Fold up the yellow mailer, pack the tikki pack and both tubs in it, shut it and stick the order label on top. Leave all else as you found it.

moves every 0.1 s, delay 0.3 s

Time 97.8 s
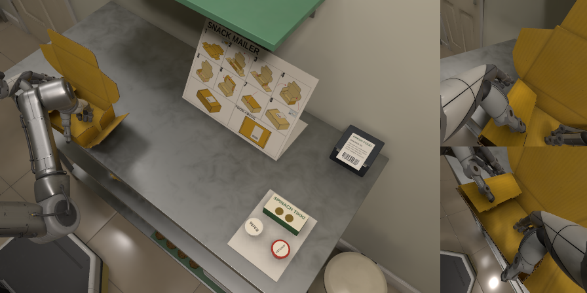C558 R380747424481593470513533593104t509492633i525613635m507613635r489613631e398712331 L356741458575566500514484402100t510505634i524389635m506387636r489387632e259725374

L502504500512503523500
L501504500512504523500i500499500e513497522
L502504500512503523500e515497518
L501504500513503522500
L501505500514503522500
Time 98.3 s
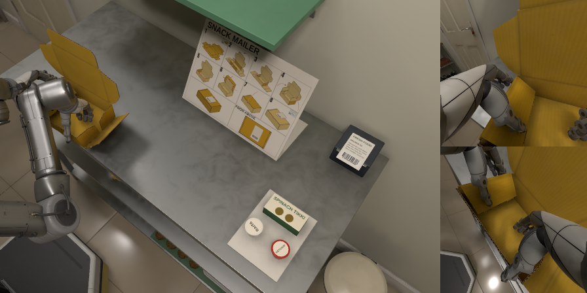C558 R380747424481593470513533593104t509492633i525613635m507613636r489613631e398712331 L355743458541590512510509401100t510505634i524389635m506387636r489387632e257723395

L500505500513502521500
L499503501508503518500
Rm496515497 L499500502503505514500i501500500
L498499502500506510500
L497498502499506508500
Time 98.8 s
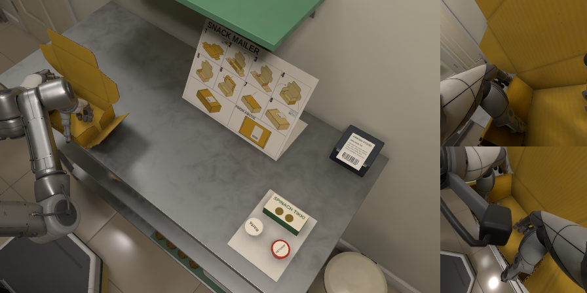C558 R380747424481593470513533593104t509492633i525613635m507613636r489613631e398712331 L354745459508594532499533405101t510505633i524388635m506387636r489387632e265722402

L496497502499506507500
L496497502500507505500i503500500
L496497501501507504500e492499502
L494496500502506503500
L493494499507504501500i503501500
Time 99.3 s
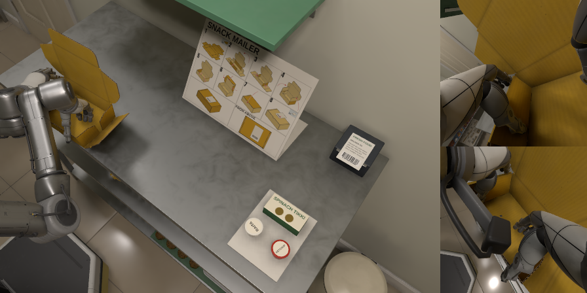C558 R380747424480593469513533593104t509492633i525613635m507613635r489613631e398712331 L353744460493594535484533407103t509507633i524387635m506387636r489387632e267721406

L493494498511503500500
Rm496512499 L496495496509509498500
Rm495511499 L499497496504516497500i499500500
Rm494510500 L499501499498514498500i498499500
Rm494509500 L499504502494507501500
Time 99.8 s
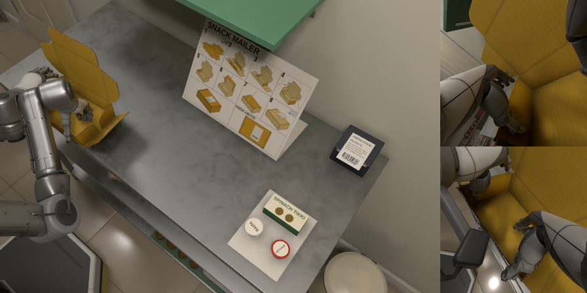C558 R380747424480593470513533593104t509493633i525613635m508616634r489613631e398712331 L351742459493590544479542412102t509506633i527388635m506387636r489387632e263721406

Rm494508500 L499506503494503503500
Rt500501500 L499507503495503503500
Rm493507500 L498508503496502502500i500502501e497498507
Rm493506500 L498509504496501502500
Li498505502
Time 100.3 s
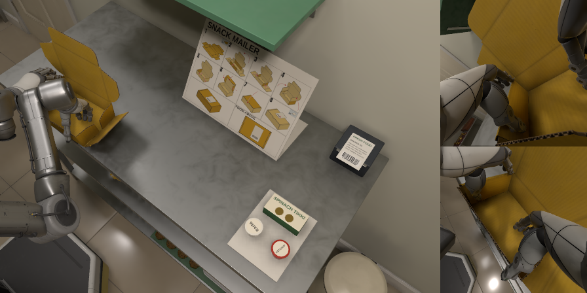C558 R380747424480593470513533594104t509493633i525613635m508616635r489613631e398712331 L352742458502591541467540414102t510504634i525385634m506387636r489387632e257720408

Rm493505500 L498504503498501500500i497507503
Rm493504500 L498493500500501493500
Rm493504500 L499482497500500487500t501495502i497507502m501502500r500501500
Rm493504500 L499480496493499487500t501493501i498505501m500505500r500505500
Rm494504501 L498485497485498491500t501491500i500504499m500508500r500508500
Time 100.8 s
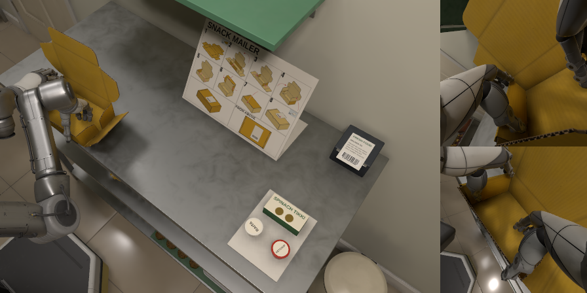C558 R380747424480593470512532594104t509493633i525613635m507616635r489613631e398712331 L353743458503592539465537414103t509506633i527385634m506387636r489387632e256719410

Rm494503501 L497486499482496493500t501493499i501504498m500510500r500510500e505501500
L496484502483494494500t500500499i501504498m500510500r500510500e509500502
Rm494502501 L491484508487492497500t500499500m500505500r500504500
L486487513491491499500t500499500i500503500m500504500r500504500
Rm494502501 L490492509495494500500t500493501i500504501m500501500
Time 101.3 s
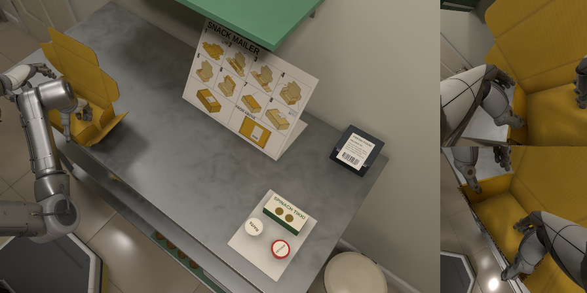C558 R379747424480593470512533594104t509493633i525613635m506615635r489613631e398712331 L352734457520596520476525406081t511495634i525399636m506398635r489397631e253720408

Rm494501501 L497497503t501483500i499509501m500504500
Lt499500500i500501500m500501500
Rm495500501 Lt500495500i500504500m500503500
Lt499509499i500497499m500499499
Rm495499502 Lm500499500
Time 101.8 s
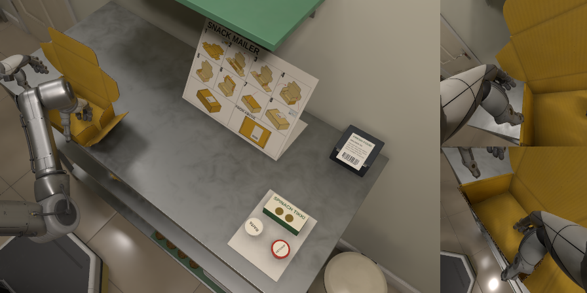C558 R379747424480593470512533594104t509493633i525613635m506615635r489613631e398712331 L347730460520597510485513402069t512489635i525404636m506403636r489403631e256720408

hold
Li500499500
Rm495498502
hold
hold
hold
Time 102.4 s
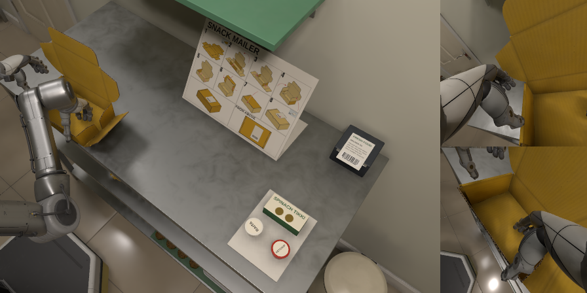C558 R379747424480593470512532594104t509493633i525613635m506614635r489613631e398712331 L347730460520597510485514402075t511494634i525403635m506403635r489403631e256720408

Rm495497501
hold
Rm495497502
Rm495496502
hold
hold
Rm495495502
hold
hold
hold
Rm496494502
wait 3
Rm495493502
Rm495493503
hold
hold
Rm496494502
Rm497495502
hold
hold
Rm497497501
Rm498497501
hold
hold
Rm498498502
hold
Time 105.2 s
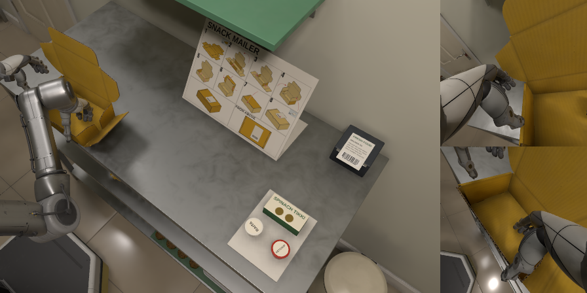C558 R380747424481593470513533594104t509492633i525613635m506611635r489613631e398712331 L348730460520597510485514402075t511494634i525403635m506403635r489403631e256720408

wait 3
Rm498499501
hold
hold
Rm498499502
Rm498500502
R501503495 L500501500
R499484494 L499505501
R501466493499499501500t501504502i500495501m499496501r500498500 L498509502
R508463493509493499500t500503501i500492501m502494499r500494500 L497509501
R515471491517487497500t500501500i500490500m502491498r500491500 L498508499
R520475490521485496500t500498500i500490500m501491499r500490500 L499509498
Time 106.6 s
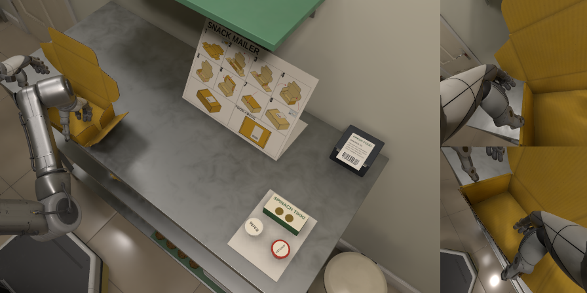C558 R380742423480593468513535593102t509494633i525612635m505612637r489613631e399711331 L348732461520597510485513402075t511494634i525403635m506403635r489403631e256720408

R521477491522485496500i500490500m500491500r500490500 L499511498
R521478493522485497500t500499500i500490500m500490500r500490500
R522480493521484497500t500499500i500490500m500489500r500490500 L500507500501500500500t499504501
R527484490520483499500i500490500m500489500r500489500 L500495501e500499504
R533489485518480501500i500496500m500494500r500490500 L502485498501503501500t500497501i500503500m500502500r499502500e503497509
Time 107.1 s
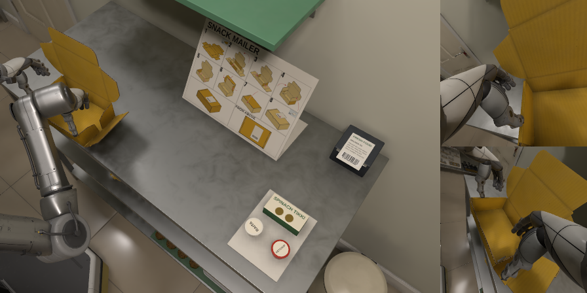C558 R389726420491600498491501600087t509494634i525595636m506598635r489599631e407709318 L347733461520597509485512402072t512491633i525403635m506403635r489403631e255720407

R541495479514478504500t500499500i500496500m500495500r500495500 L511486489499512504500t502491500i500506500m500506500r499505500e507495516
R547500475511476506500t500502501m500499500r500497500e541458468 L520494481495520507500t502490500i500509500m500509500r500508500e510493521
R551503475510476507500t500515503i499491499m500497499e533462482 L523499480493524509500t501491500i500510500m500510500r500510500
R552504476509476507500t500499500i500499500m500498500e523472497 L524499481493525509500t500497500i500510500m500511500r500511500
R550505477508476507500t500498499m500498500e515483513 L524499481492525508500t500498500i500505500m500505500r500505500
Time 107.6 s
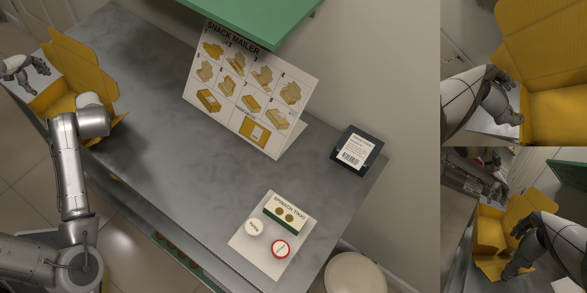C558 R404720415487596524461473588077t509493634i525585636m506586635r489585631e422699296 L349730459518598506477510403067t512490634i525406635m506406635r488405631e256719411

R545511479509477508500t500498498 L523502481492525508500t500497500i500504500m500504500r500504500
R533528484509482510500t501506499 L521510481493523508500
R515542493508489510500t501509499 L518522484494519507500t500499500i500501500
R490544506506495507500t502509500 L510539491496511504500t500494499i500504499m500502499
R475536514503499504500t502510500 L501549497t500499500i501500500m500500499
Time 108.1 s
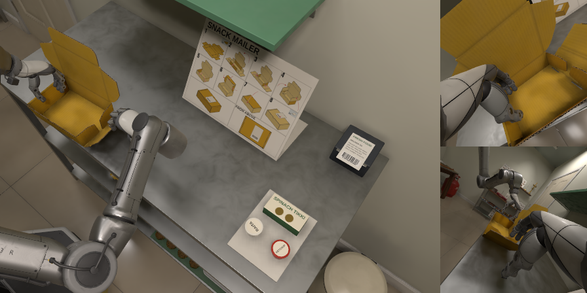C558 R431725401461587530431451553069t510498634i525583636m506583635r489584631e433687296 L363731447498599488434489426046t513481634i525419635m506419636r489418632e265714423

R481519510t502510500 L497542499i500499500m500499500
R493505503t502511500 L497528499
Rt500510499i500494499m500497499 L499513499500500499500
Rt500501500i500500499m500500501
Rt500501500i500501500m500501500
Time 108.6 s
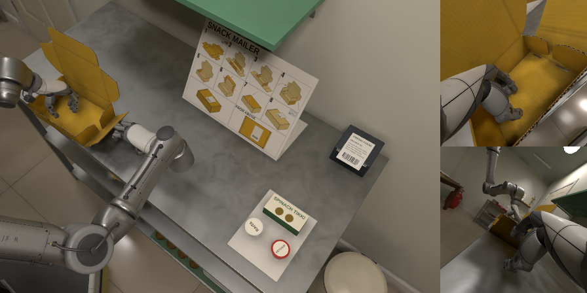C558 R427741405450580534434440545054t512513634i525583636m506583635r489584631e427695308 L366751444490598484425482436042t514479634i525420635m506420635r489419632e267714422

Li501497501m501497502
hold
Li501496502m501495503r500501500
R498499499 Li501495502
R498498500 Lm501494503
Li501494502
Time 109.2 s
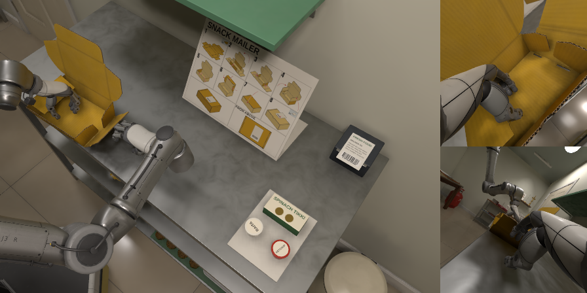C558 R427742404451580534434440545048t513518634i525583635m506583635r489584631e427695308 L367752444492599485425484436040t514479634i525422634m506422634r489419632e266715421

Li501494501
R499500500 Li501493501m501493503r500500499
hold
R490496506 Li501492501m501492503
R479491514
R472486519e498503504 Li501491501m501491503
